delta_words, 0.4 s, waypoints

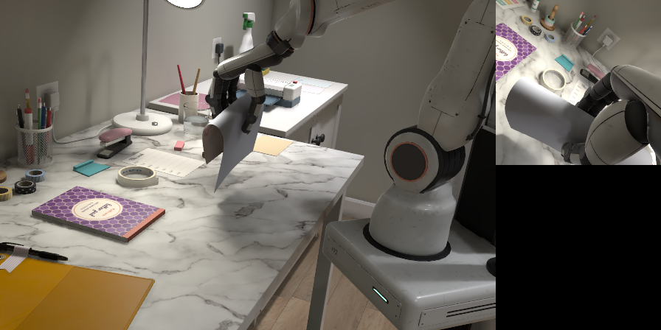R 4 384 1264, -1 100 1, -94 -1 34, 33, tips 21 36 177, 30 87 178, 6 93 178, -17 85 173, -39 88 155. Camera 550, 3 36 93, 100 -9 0

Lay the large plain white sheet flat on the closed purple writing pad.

R close 4t500502500i500498500m500499500r500498500l500498500
